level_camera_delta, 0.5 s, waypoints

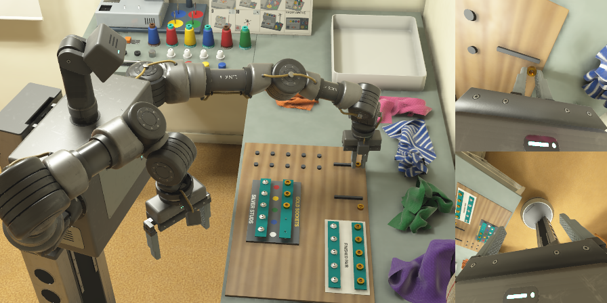R -121 996 878, 0 100 0, -77 0 -64, 110. L 366 1413 1531, 0 100 0, 100 0 -2, 18. Base. Camera 1452, -2 66 75, 100 3 0

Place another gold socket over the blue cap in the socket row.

R499500500 L433459437500500500496 B500500500
